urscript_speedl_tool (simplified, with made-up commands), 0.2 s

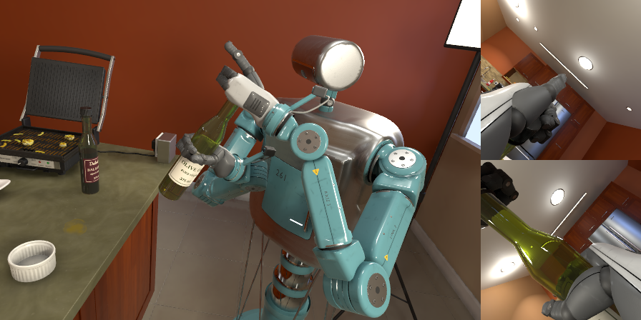R -69 239 565, -36 -22 -91, -82 -39 42, 0, tips 16 26 125, 20 43 108, 4 37 103. L -14 95 661, -45 -18 87, 80 35 49, 0, tips 64 -96 79, 23 -40 69, 5 -37 69. Camera 580, 5 39 92, 99 -14 0

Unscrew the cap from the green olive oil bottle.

right: speedl(in_tool([0.000, 0.000, 0.000, 0.00, 0.00, 0.00]), a=5)
right: rq_move(255)
right: set_thumb([0.000, 0.000, 0.000])
right: set_index([0.000, 0.000, 0.000])
right: set_middle([0.000, 0.000, 0.000])
left: speedl(in_tool([-0.004, -0.046, 0.001, 0.73, 0.01, 0.01]), a=5)
left: rq_move(255)
left: set_thumb([0.000, 0.000, 0.000])
left: set_index([0.000, 0.000, 0.000])
left: set_middle([-0.004, 0.001, -0.005])
